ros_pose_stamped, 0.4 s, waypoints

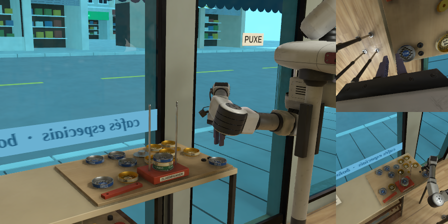R 540 128 137, -1 0 -100, 100 0 -1, 20. Base. Camera -511 1161 583, 79 -57 -21, -58 -81 1
pose: {position: {x: 0.5398, y: 0.1277, z: 0.1374}, orientation: {x: -0.708, y: -0.707, z: 0.001, w: 0.004}}
gripper: {position: 0.0203}
base: {forward: 0.0000, left: 0.0000, turn_left: 0.000}

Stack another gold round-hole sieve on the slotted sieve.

pose: {position: {x: 0.6946, y: 0.0947, z: 0.0938}, orientation: {x: -0.708, y: -0.707, z: 0.002, w: 0.004}}
base: {forward: 0.0000, left: -0.0001, turn_left: 0.000}
